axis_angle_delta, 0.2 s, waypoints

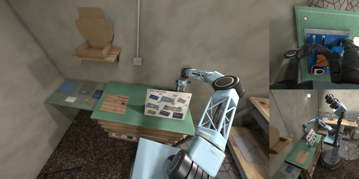R 897 -112 887, -4 0 -100, -99 -11 4, 0, tips 0 -14 175, 30 94 177, 0 9 178, -30 95 176. Base. Head 15 48. Camera 16 224 1741, 65 17 -74, 26 -97 0

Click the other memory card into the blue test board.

position: 0.0 0.0 0.2; gripper: 0.0; thumb: 0.0 -0.1 -0.1; index: 0.0 0.0 0.0; middle: 0.0 -0.1 -0.1; ring: 0.0 0.0 0.0
